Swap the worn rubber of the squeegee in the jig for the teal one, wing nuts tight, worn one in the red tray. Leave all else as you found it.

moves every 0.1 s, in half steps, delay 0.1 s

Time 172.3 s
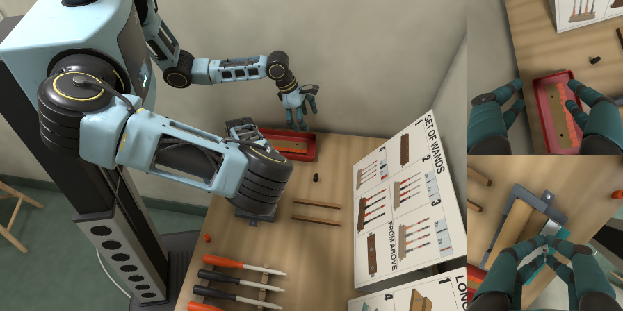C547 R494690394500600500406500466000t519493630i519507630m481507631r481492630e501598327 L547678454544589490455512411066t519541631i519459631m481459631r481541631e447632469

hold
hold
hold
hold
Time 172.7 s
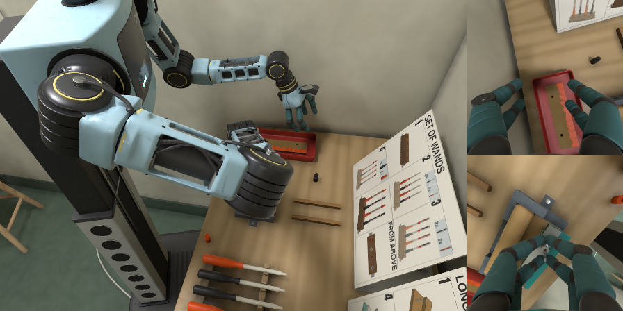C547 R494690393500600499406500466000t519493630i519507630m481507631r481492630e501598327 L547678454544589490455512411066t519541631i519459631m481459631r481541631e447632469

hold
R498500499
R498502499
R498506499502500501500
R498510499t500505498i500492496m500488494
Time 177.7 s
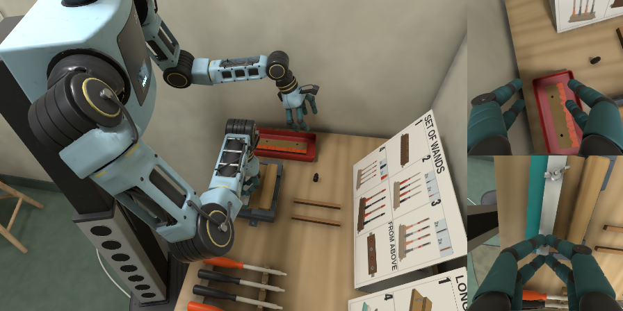C547 R495688394501600500599499514000t519494631i519506631m481506631r481493631e478623320 L547678454544589490455512411066t519541631i519459631m481459631r481541631e447632469

R498500499500346500500t500504499i500494498m500493498r500506498
R499500497500346500500
R499500497499348502500
R499498497499348502500m500494497
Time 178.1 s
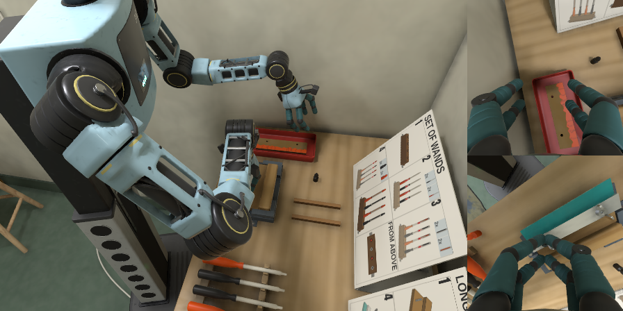C547 R494688394501600500551499586000t519494631i519506631m481505632r481493632e485617320 L547678454544589490455512411066t519541631i519459631m481459631r481541631e447632469

R498498499499348502500t500503498i500495497e544456509
R498498499500348500500m500495497r500506497
R498500499500348500500
R498500499500348500500i500495498
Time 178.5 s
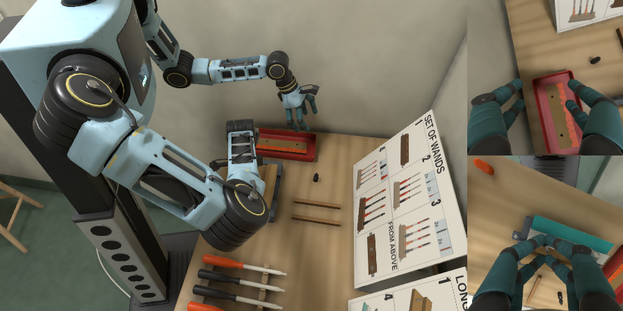C547 R494688394500600500466500594000t519494631i519506631m481506631r481493631e492610321 L547678454544589490455512411066t519541631i519459631m481459631r481541631e447632469

R498498499498346499500t500502499
R500498500498346499500r500505498
R500498500498348499500
R498502499499360502500e528460522
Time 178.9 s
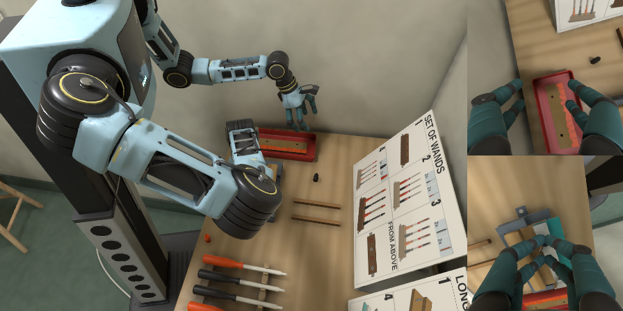C547 R494688394501600500405501532000t519493631i519506631m481506631r481493631e497603323 L547678454544589490455512411066t519541631i519459631m481459631r481541631e447632469

R498516499499416502500i500496498m500495498r500504498
R499530497500476500500
R498528499500510500500
hold
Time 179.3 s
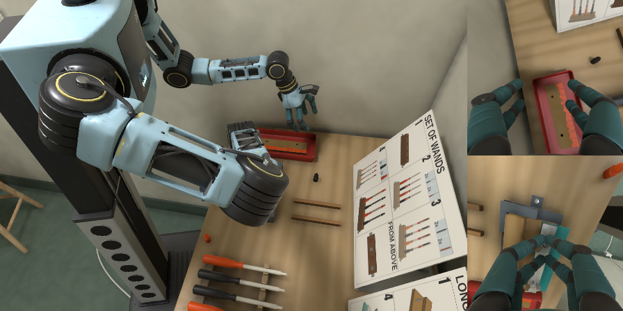C547 R494692394500600500400500500000t519493631i519506631m481506631r481493631e498602326 L547678454544589490455512411066t519541631i519459631m481459631r481541631e447632469

Rm500496498
hold
hold
R498500499500552500500r500504498
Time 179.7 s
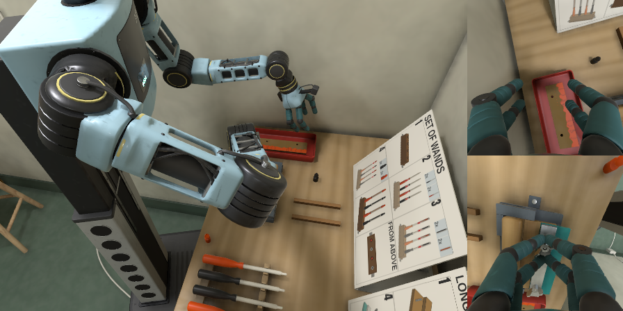C547 R494693394500600500400500503000t519493631i519506631m481506631r481493631e498603326 L547678454544589490455512411066t519541631i519459631m481459631r481541631e447632469

R498500499500600500500
R497500497500640500500t500502499
R496500499501650498500
R496500499501654498500i500497498
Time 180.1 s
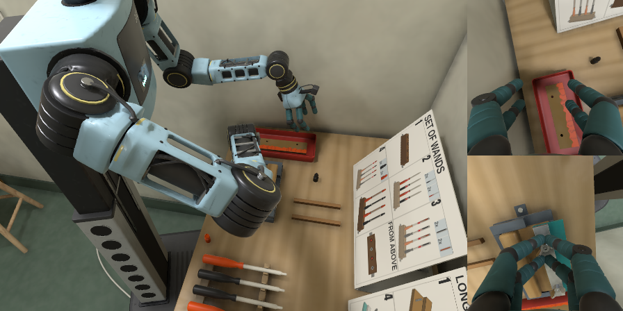C547 R494693394500600500423500564000t519493631i519506631m481506631r481493631e494608323 L547678454544589490455512411066t519541631i519459631m481459631r481541631e447632469

R498500499500654500500m500496498e467536487
R500500500500654500500
R502500501500654500500
R504500501501654498500r500503498
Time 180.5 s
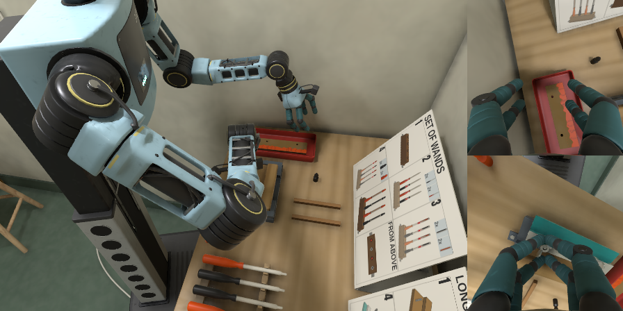C547 R495693394500600500502500600000t519493630i519506630m481506631r481493631e488614322 L547678454544589490455512411066t519541631i519459631m481459631r481541631e447632469

R506500500501656498500
R508500497501656498500i500497499e461534495
R509500493500652500500t500501499m500497498
R506500490501634498500
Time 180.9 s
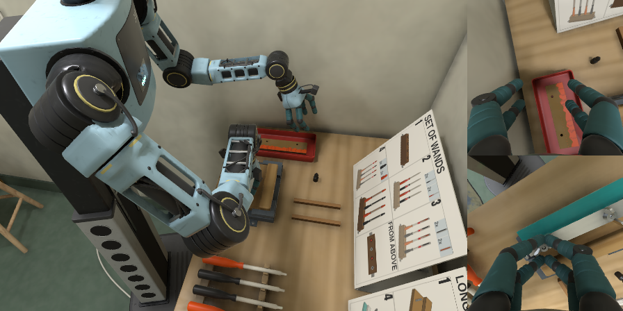C547 R496693394500600500579500561000t519493630i519506630m481506631r481493630e481620321 L547678454544589490455512411066t519541631i519459631m481459631r481541631e447632469

R504498491501602498500
R499488493501522498500
R496478499501438498500
R494474500500378500500e545464494
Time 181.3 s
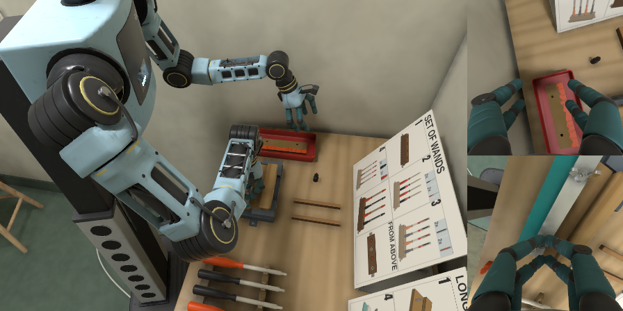C547 R496691393500600500593500537000t519493630i519506630m481506630r481493630e479622320 L547678454544589490455512411066t519541631i519459631m481459631r481541631e447632469

R493478501500354500500e552458499
R492486503500348500500e551456503
R490492503497346501500
R490496503497346501500
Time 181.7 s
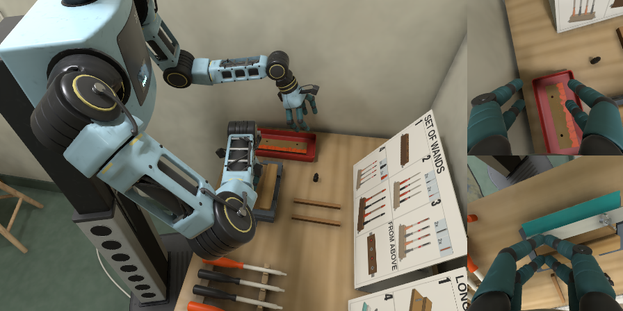C547 R495689393501600500532499595000t519493630i519506630m481506630r481493630e487615319 L547678454544589490455512411066t519541631i519459631m481459631r481541631e447632469

R493498501497346501500
R496500500499346502500
R497500501500346500500
R498498499500348500500
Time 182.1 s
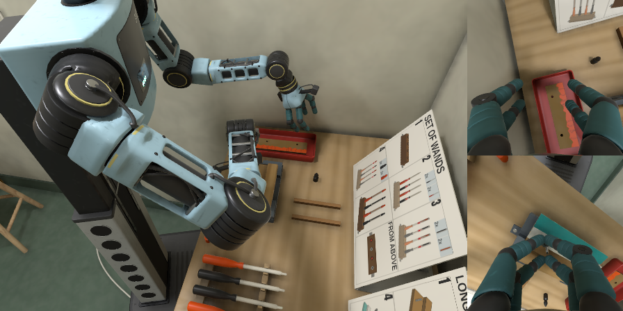C547 R494689394500600500446500584000t519493630i519506630m481506630r481493630e493609321 L547678454544589490455512411066t519541631i519459631m481459631r481541631e447632469

R498498499500348500500e534458518
R498498499500348500500
R498502499500358500500
R498516499500414500500
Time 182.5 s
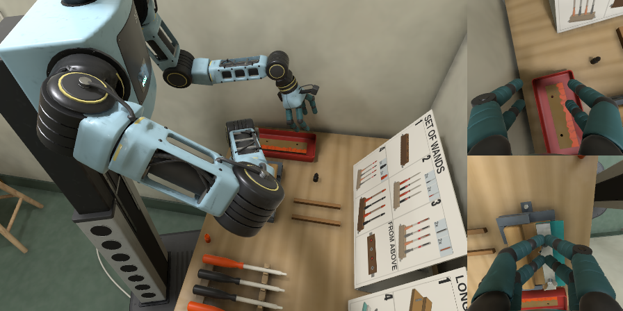C547 R494689394500600501401500512000t519493630i519506630m481506630r481493630e498602324 L547678454544589490455512411066t519541631i519459631m481459631r481541631e447632469

R499530497500484500500
R498528499500560500500
R498516499500612500500
R498504499500642500500e473536487
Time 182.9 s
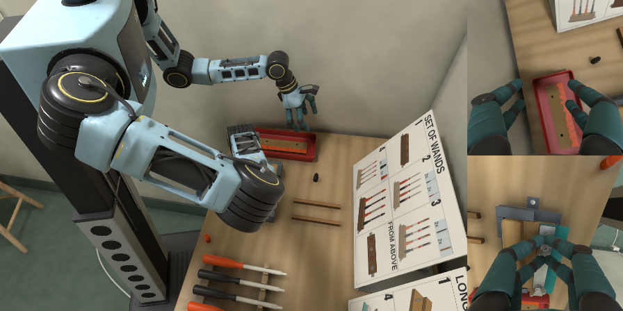C547 R494693394500600500403500525000t519493630i519506630m481506630r481493630e496605324 L547678454544589490455512411066t519541631i519459631m481459631r481541631e447632469

R499502497500652500500
R499502497500656500500
R499502497500656500500
R498502499500656500500t500503499
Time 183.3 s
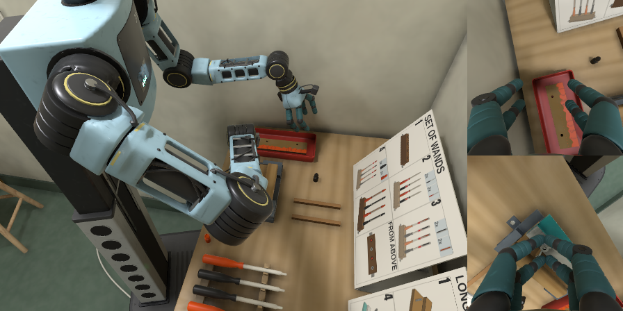C547 R495693394500600500448500586000t519493630i519506630m481506630r481494630e492610323 L547678454544589490455512411066t519541631i519459631m481459631r481541631e447632469

R500502500500656500500e464538494
R504502500500656500500
R507502499500656500500
R508500497501656498500
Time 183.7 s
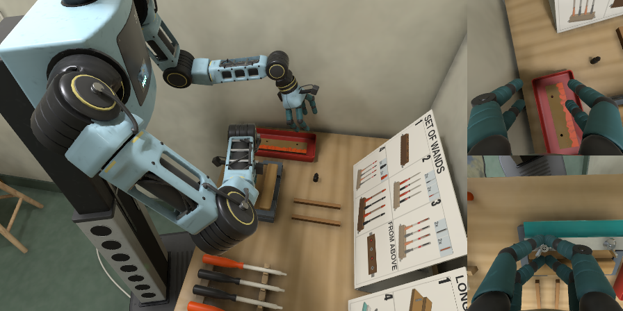C547 R495693394499600500545500589000t519493630i519506630m481506630r481493630e484618321 L547678454544589490455512411066t519541631i519459631m481459631r481541631e447632469

R507500492501652498500
R506500490501634498500t500502500e462526493
R504498489501602498500
R501488492501520498500t500502499
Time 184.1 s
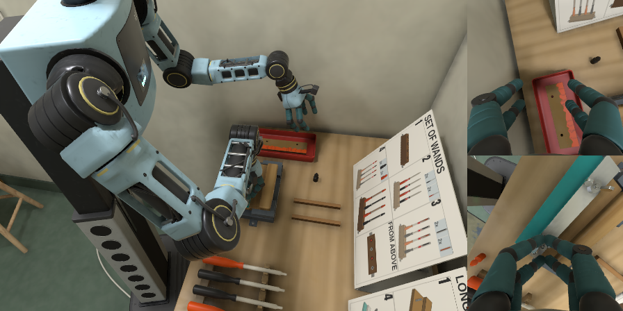C547 R496693393500600500595500530000t519493631i519506630m481506630r481493630e478623320 L547678454544589490455512411066t519541631i519459631m481459631r481541631e447632469

R495478496500438500500
R494474500500378500500
R490478503500354500500
R490486503500348500500e548458504
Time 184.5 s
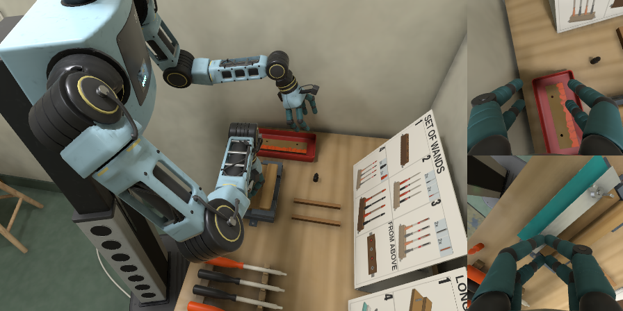C547 R496690393500600500570499572000t519493630i519506630m481506630r481493630e482619319 L547678454544589490455512411066t519541631i519459631m481459631r481541631e447632469

R492492503498346499500e548458508
R492496503498346499500e545458511
R493498501498346499500
R495498502499348502500
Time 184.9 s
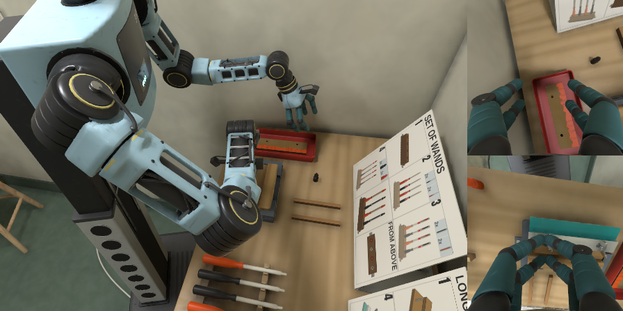C547 R495689394501600500487500599000t519493630i519506630m481506630r481493630e489613320 L547678454544589490455512411066t519541631i519459631m481459631r481541631e447632469

R496500500499348502500
R498500499499348502500
R498500499500346500500
R498498499500346500500e536456519
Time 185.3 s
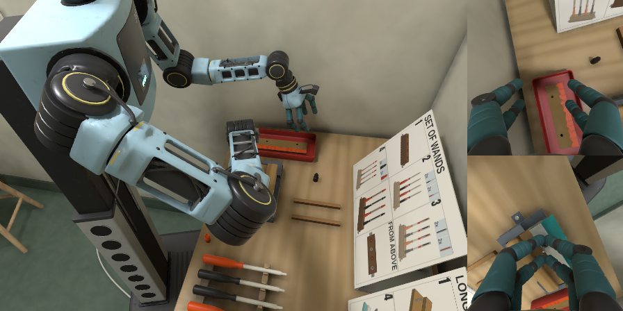C547 R494689394500600500415500553000t519493630i519506630m481506630r481493630e495606322 L547678454544589490455512411066t519541631i519459631m481459631r481541631e447632469

R498500499500358500500
R499516497498414499500
R499530497498478499500
R498528499500512500500
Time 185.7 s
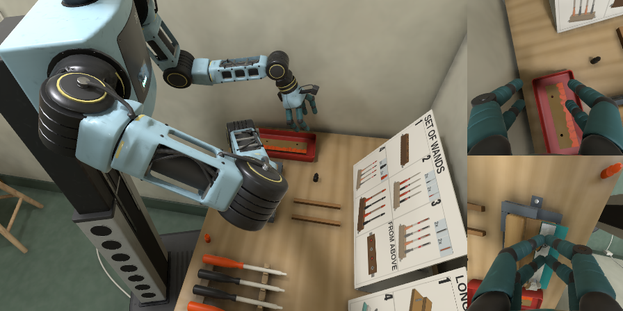C547 R494691394500600500400500497000t519493630i519506630m481506630r481493630e498603325 L547678454544589490455512411066t519541631i519459631m481459631r481541631e447632469

R498516499
hold
hold
hold
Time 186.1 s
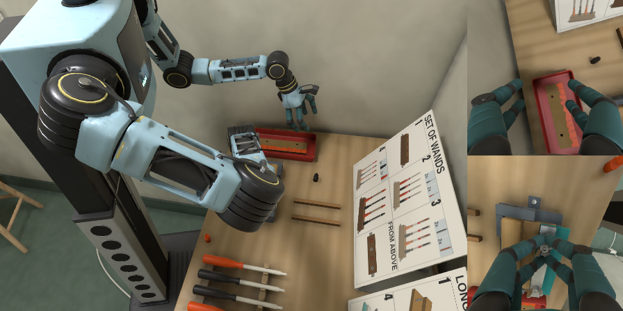C547 R494693394500600500400500504000t519493630i519506630m481506630r481493630e497604325 L547678454544589490455512411066t519541631i519459631m481459631r481541631e447632469

R498500499500550500500
R498500499500600500500
R498500499500638500500r500502499
R499500497500650500500
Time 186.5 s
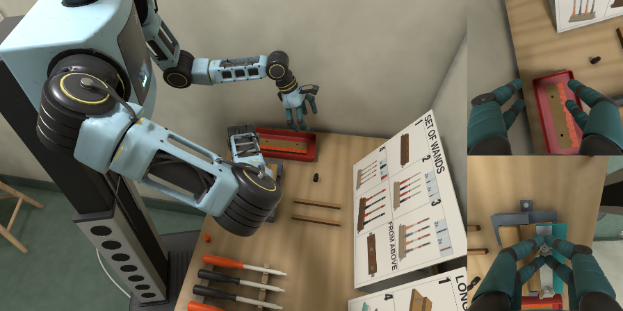C547 R494693394500600500411500546000t519493630i519506630m481506630r481493630e495608324 L547678454544589490455512411066t519541631i519459631m481459631r481541631e447632469

R499500497500654500500
R499500497500656500500e466536489
R500500500500656500500
R502502501500654500500
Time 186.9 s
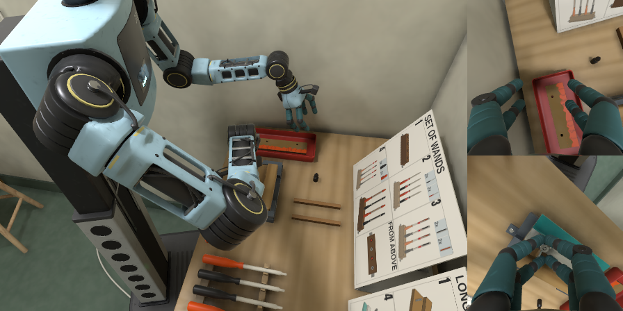C547 R495693394500600500480500598000t519493630i519506630m481506630r481493630e489614322 L547678454544589490455512411066t519541631i519459631m481459631r481541631e447632469

R504502501501654498500
R506500500501654498500
R508500497501654498500e460532497
R509500493500652500500
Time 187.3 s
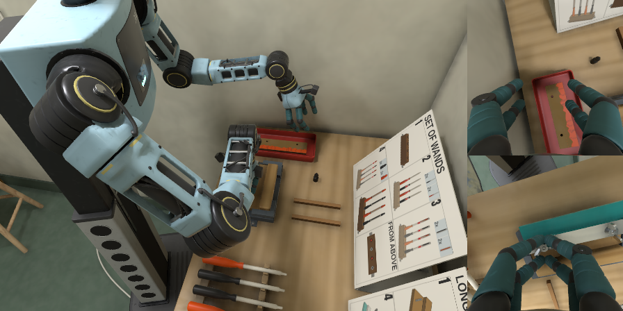C547 R495693394500600500564500577000t519493630i519505630m481506630r481493630e481620321 L547678454544589490455512411066t519541631i519459631m481459631r481541631e447632469

R506500490500634500500
R504498491500602500500
R499488493501520498500i500498499
R496476499501438498500
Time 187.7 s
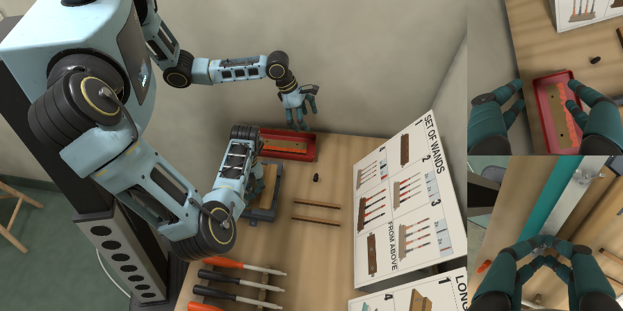C547 R496693393500600500596500526000t519493630i519506630m481506630r481493630e476624320 L547678454544589490455512411066t519541631i519459631m481459631r481541631e447632469

R494474500501378498500r500503499
R493478501498354499500e552458499
R492486503498348499500e552458504
R492492503498346499500e549458507
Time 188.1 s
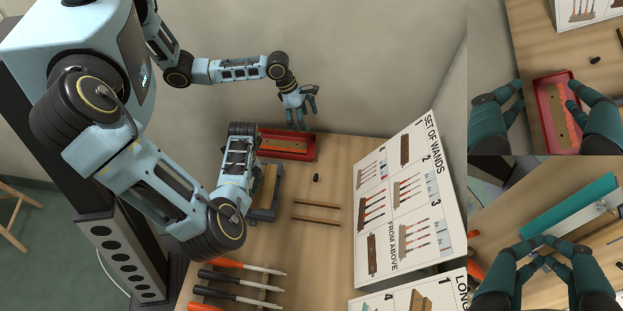C547 R496689393501600500561499579000t519493630i519506630m481506630r481493630e481620319 L547678454544589490455512411066t519541631i519459631m481459631r481541631e447632469

R492496503499346502500e544460509
R492498503499346502500
R493500501499348502500
R496500500499348502500
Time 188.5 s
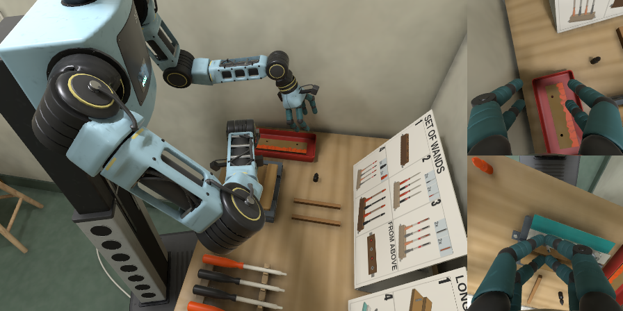C547 R495689394501600500466500594000t519493630i519506630m481506630r481493630e490612321 L547678454544589490455512411066t519541631i519459631m481459631r481541631e447632469

R498498499500346500500
R498498499500346500500
R499498497500346500500
R499502497498358499500e530460521
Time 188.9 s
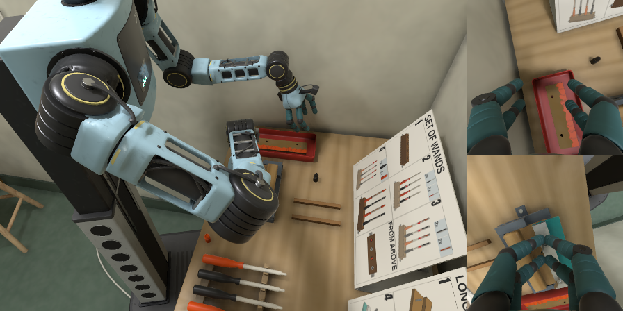C547 R494689394500600500410500543000t519493630i519506630m481506630r481493630e494607322 L547678454544589490455512411066t519541631i519459631m481459631r481541631e447632469

R499516497498414499500
R498530499500486500500
R498528499500562500500
R498516499500612500500i500497499
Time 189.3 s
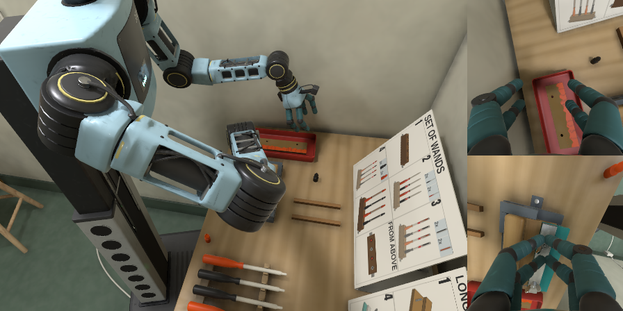C547 R495692394500600500400500508000t519493630i519506630m481506630r481493630e497605325 L547678454544589490455512411066t519541631i519459631m481459631r481541631e447632469

R498506499500640500500
R498504499500652500500r500503499
R498502499500656500500
R498502499501656498500e464536488
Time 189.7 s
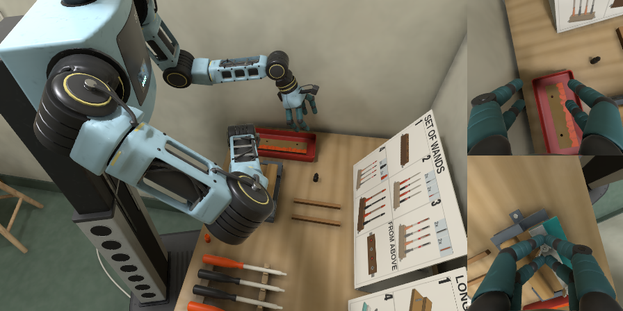C547 R495693394500600500439500579000t519493630i519506630m481506630r481493630e491612322 L547678454544589490455512411066t519541631i519459631m481459631r481541631e447632469

R500500500501656498500
R502500501501656498500
R504500501500656500500
R506500500500654500500
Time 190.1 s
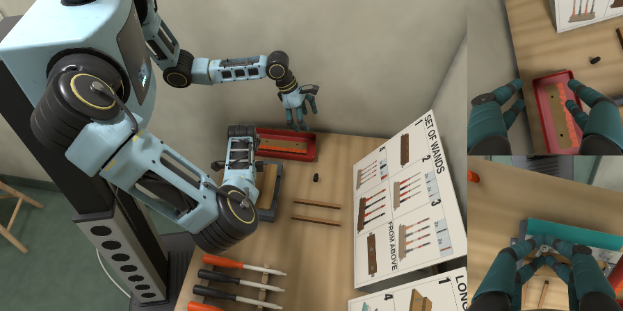C547 R495693394500600500525500597000t519493630i519505630m481506630r481493630e484618321 L547678454544589490455512411066t519541631i519459631m481459631r481541631e447632469

R508500497501654498500e460534497
R509500493501650498500i500498499
R506502490501634498500
R503498488500602500500
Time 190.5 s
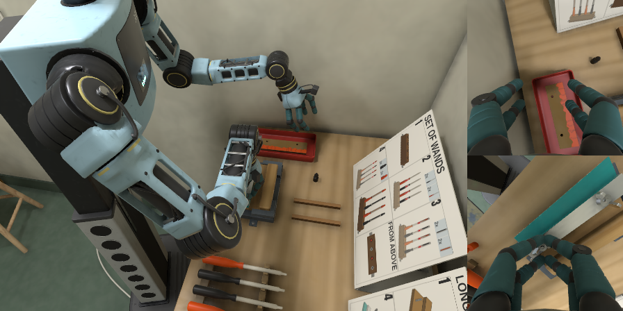C547 R496693393500600500590500544000t519492630i519505630m481506630r481493630e477623321 L547678454544589490455512411066t519541631i519459631m481459631r481541631e447632469

R499488493501522498500
R494478498501438498500
R495474502501378498500i500498499
R493478501498354499500e553458497
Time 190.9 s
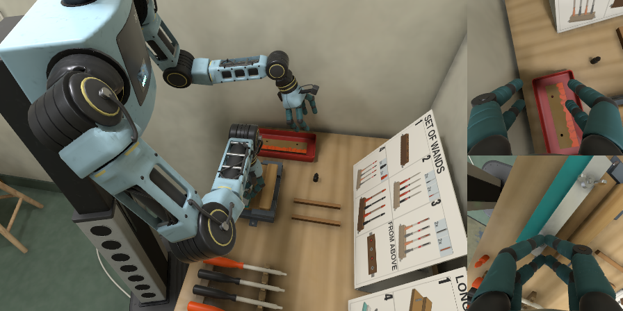C547 R496691393500600500589499546000t519493630i519506630m481506630r481493630e477624320 L547678454544589490455512411066t519541631i519459631m481459631r481541631e447632469

R490486503497348501500e553456502
R490492503497346501500
R490498503499346502500
R493498501499346502500
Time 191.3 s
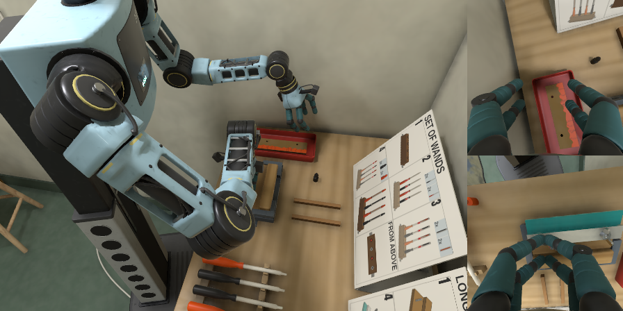C547 R495689393501600500521500598000t519493630i519506630m481506630r481493630e485617320 L547678454544589490455512411066t519541631i519459631m481459631r481541631e447632469

R496498500499348502500
R497498501500348500500
R497500501500346500500
R498500499500346500500e536456517
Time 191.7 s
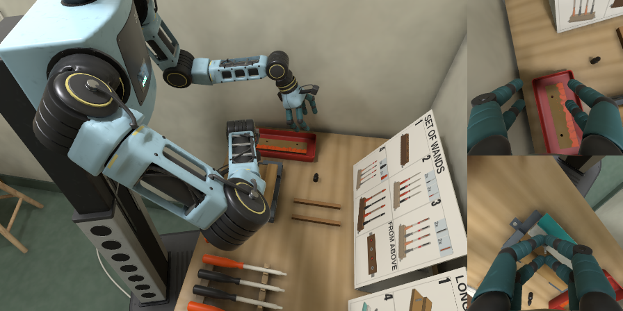C547 R494689394501600500429500570000t519493630i519506630m481506630r481493630e492609321 L547678454544589490455512411066t519541631i519459631m481459631r481541631e447632469

R499498497497346501500i500497499
R499502497498358499500m500496499
R498516499500414500500r500504499
R498530499500478500500
